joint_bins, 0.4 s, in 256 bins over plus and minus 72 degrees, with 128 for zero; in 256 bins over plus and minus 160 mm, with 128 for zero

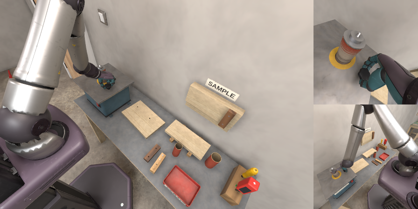R joints -18 50 24 113 69 -40 -42, 471 239 233, -1 0 -100, 100 -8 -1, 34, tips 14 22 124, 25 71 125, 7 71 125, -10 43 56, -22 42 51. Torso joints 834. Base. Camera 96 -393 876, 54 35 -76, 61 -79 7

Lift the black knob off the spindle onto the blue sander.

128 128 128 128 128 128 128 129 128 120 129 128 135 128 128 135 128 128 127 131 128 127 130 128 128 128 128
